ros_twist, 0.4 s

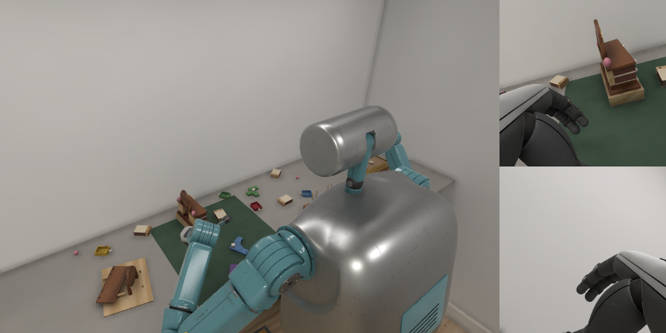R 519 -462 245, 70 -3 -72, 70 25 67, 54, tips 15 12 124, 21 82 126, 4 82 125. L 457 229 77, 13 -35 -93, -94 -35 0, 56, tips 15 -11 124, 21 -83 125, 4 -83 125. Base. Camera -259 558 844, 69 -51 -51, -59 -81 1

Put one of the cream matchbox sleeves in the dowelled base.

right_twist: {linear: {x: 0.082, y: 0.208, z: -0.065}, angular: {x: 0.10, y: -0.13, z: 0.39}}
right_gripper: {position: 0.054}
right_thumb: {thumb_x: 0.000, thumb_y: 0.000, thumb_z: 0.000}
right_index: {index_x: 0.000, index_y: 0.000, index_z: 0.000}
right_middle: {middle_x: 0.000, middle_y: 0.000, middle_z: 0.000}
left_twist: {linear: {x: 0.000, y: 0.000, z: 0.000}, angular: {x: 0.00, y: 0.00, z: 0.00}}
left_gripper: {position: 0.056}
left_thumb: {thumb_x: 0.000, thumb_y: 0.000, thumb_z: 0.000}
left_index: {index_x: 0.000, index_y: 0.000, index_z: 0.000}
left_middle: {middle_x: 0.000, middle_y: 0.000, middle_z: 0.000}
cmd_vel: {linear: {x: 0.000, y: 0.000}, angular: {z: 0.000}}
